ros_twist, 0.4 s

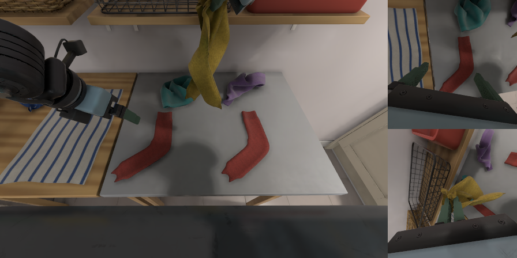R 521 -36 380, 73 12 -67, -50 -57 -65, 7. L 438 201 170, 37 -13 -92, -31 -95 1, 110. Base. Head 0 56. Camera 190 0 466, 56 0 -83, 0 -100 0

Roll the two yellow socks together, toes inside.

right_twist: {linear: {x: 0.013, y: 0.007, z: -0.003}, angular: {x: 0.00, y: 0.00, z: -0.37}}
right_gripper: {position: 0.007}
left_twist: {linear: {x: 0.009, y: -0.062, z: 0.017}, angular: {x: -0.13, y: -0.33, z: -0.29}}
left_gripper: {position: 0.110}
cmd_vel: {linear: {x: 0.000, y: 0.000}, angular: {z: 0.000}}
head: {pan: 0.00, tilt: 0.00}
